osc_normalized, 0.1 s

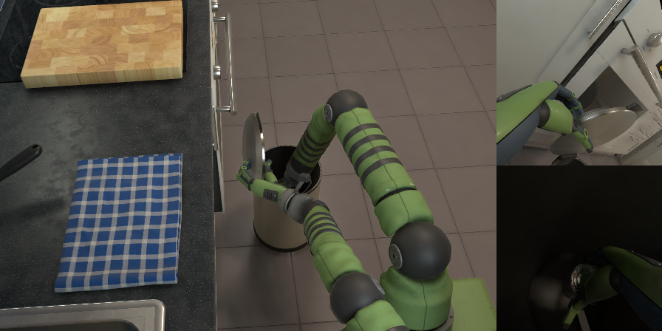R 257 -752 89, -22 28 -94, 73 -59 -34, 87, tips 16 -3 144, 24 99 144, 5 100 145. L 358 -677 436, 9 -96 -26, -99 -7 -10, 42, tips 16 -11 147, 24 -68 144, 6 -69 144. Camera 427 350 1624, -2 -65 -76, -100 7 -2

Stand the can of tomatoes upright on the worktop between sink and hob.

[-0.001, -0.002, 0.033, 0.000, 0.000, 0.000, -0.12, 0.000, 0.000, 0.000, 0.000, 0.000, 0.000, 0.000, 0.000, 0.000, -0.001, 0.000, 0.000, 0.000, 0.000, 0.000, 0.53, 0.000, 0.000, 0.000, 0.000, 0.000, 0.000, 0.000, 0.000, 0.000]
